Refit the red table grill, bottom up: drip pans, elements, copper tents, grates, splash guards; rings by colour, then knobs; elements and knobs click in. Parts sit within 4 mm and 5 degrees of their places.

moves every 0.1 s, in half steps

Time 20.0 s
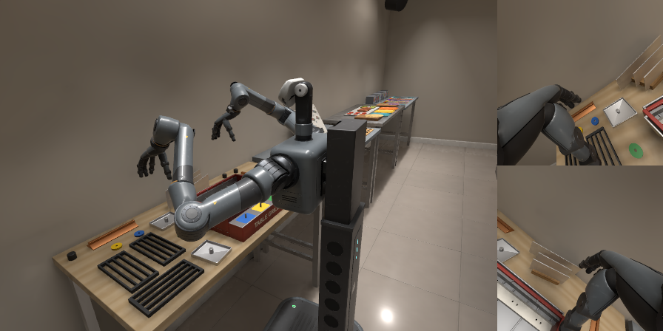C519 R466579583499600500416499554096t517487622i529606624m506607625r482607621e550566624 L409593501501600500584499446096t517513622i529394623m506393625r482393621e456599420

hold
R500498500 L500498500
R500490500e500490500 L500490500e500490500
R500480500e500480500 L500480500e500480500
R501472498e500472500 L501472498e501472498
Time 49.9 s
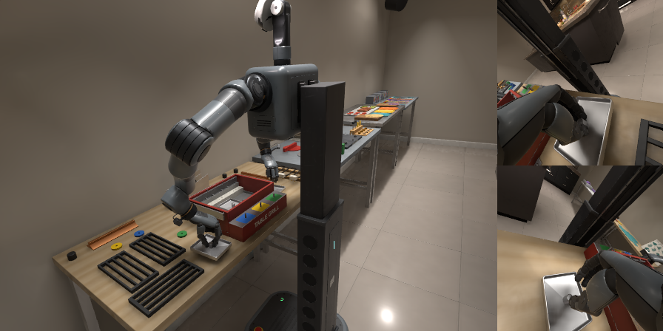C519 R527646603500600500524500403027t517525624i525568624m506568625r487540567e597569606 L458650469500600499404500472007t517465624i525440625m506442624r487459559e463538413

L499392512t501490497i499507498m500504499
L500392520498502499500t501489496i499507497m500505498r500499499
L502398531t501488496i499508497
L501404538500504497500
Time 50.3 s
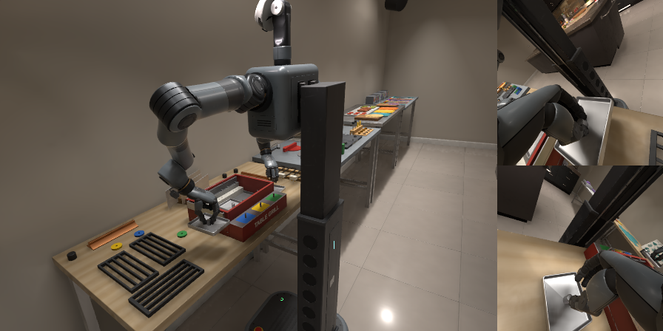C519 R527646603500600500524500403027t517525624i525568624m506568625r487540567e597569606 L458627473500600499404500473007t516465623i525441624m506442624r487458557e457516414

L502420544r500499500
L502436551500504497500
L500452560500504497500
L500466567500504497500
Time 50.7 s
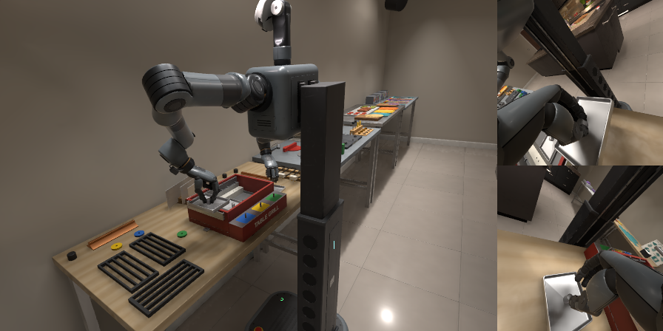C519 R527646604499600500524500403027t517525624i525568624m506568625r487540567e597569606 L458613484502600498403501476007t516465623i525441624m506442624r486457557e454511417

L500484577498502496500
L501498586498504496500
L500510597498504496500
L501520606498506496500
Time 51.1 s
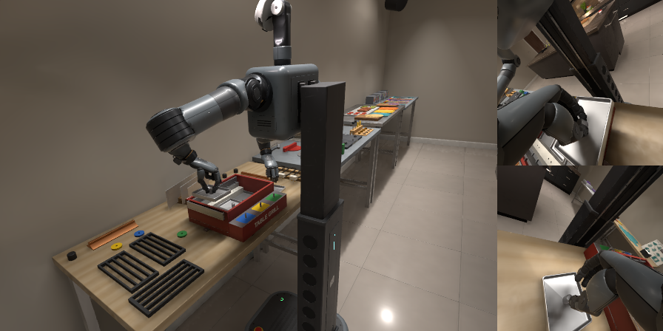C519 R527646603499600500524500403027t517525624i525568624m506568625r487540567e597568606 L459612502505600496402504478007t516465623i525441624m506442624r486457557e450537422

L502526608500506497500
L504532602500506497500
L503546580500504497500
L502564554
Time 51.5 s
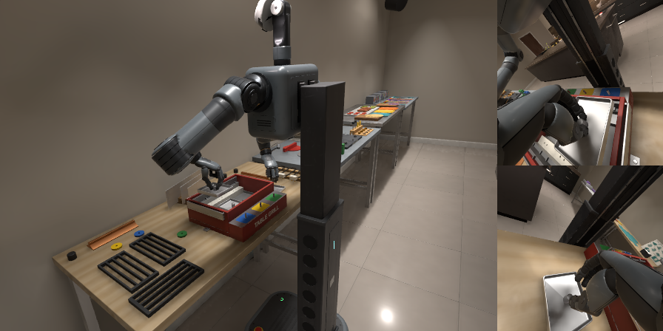C519 R527646604500600500524500403027t517525624i525568624m506568625r487540567e597568606 L459619523507600494402506483007t516465623i525441624m506442624r486457557e444557440

L500582527500500500500
L501594508
L501584498
L501562496
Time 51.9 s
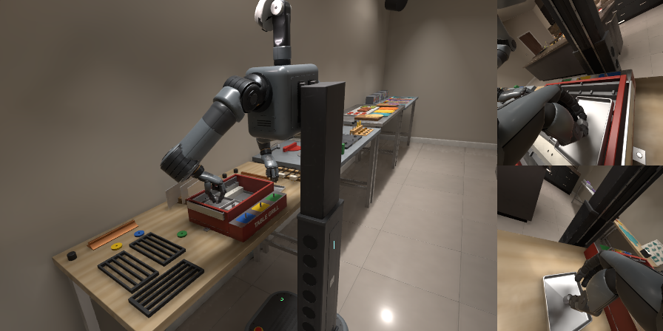C519 R527646603499600500524500403027t517525624i525568624m506568625r487540567e597568606 L460638527508599494402507483007t516465623i525441624m506442624r486457557e447566447

L500532497502500501500
L500510500
hold
L500498500t503489497
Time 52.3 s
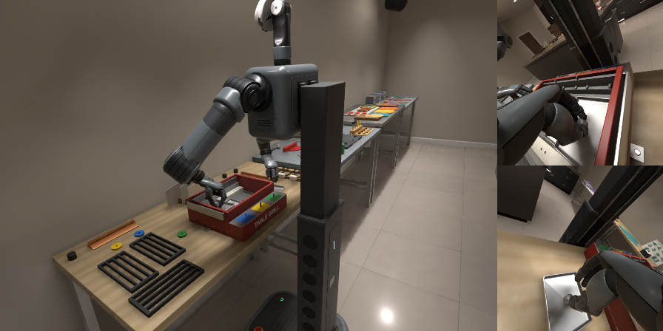C519 R527646603499600500524500403027t517525624i525568624m506568625r487540567e597568606 L460642526507600494402506483007t516465623i525441624m506442624r486457557e447567448

hold
L500498500500498497500
L500498500498496496500
L499498502498496496500
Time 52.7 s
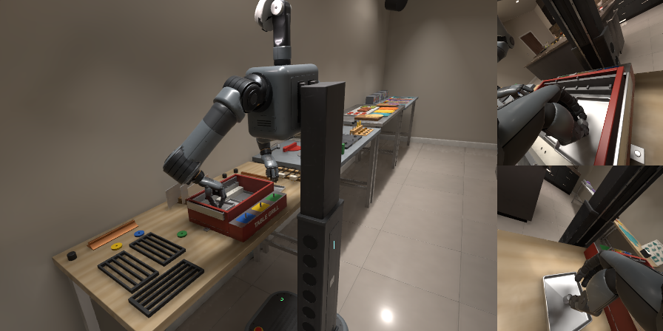C519 R527646603499600500524500403027t517525624i525568624m506568625r487540567e597569606 L460642526509599494402508482007t517465624i525441624m506443624r486457557e447567448

L498500499501496496500
L498506496500496497500
L498514493
L499518494
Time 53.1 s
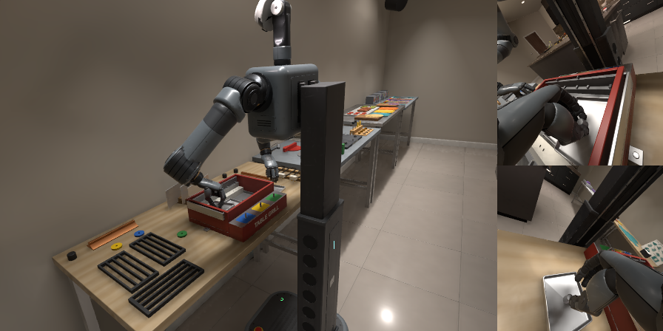C519 R527646603499600500524500403027t517525624i525568624m506568625r487540567e597569606 L459644526511599493403509480007t517465624i525441624m506443624r486457557e448567448

L498516496
L493510502498500503500
L488506509494502505500
L492508507492502511500
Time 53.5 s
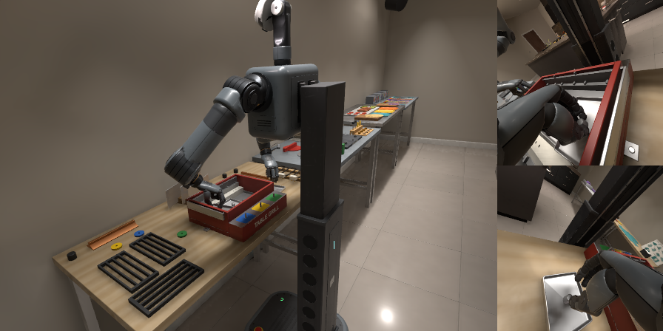C519 R527646603499600500524500403027t517525624i525568624m506568625r487540567e597568606 L458646526510599492402508480007t517465624i525441624m506443624r486457557e448568450

L500512503491500516500t501488496
L506516499494500518500
L510518497500500517500
L512512501
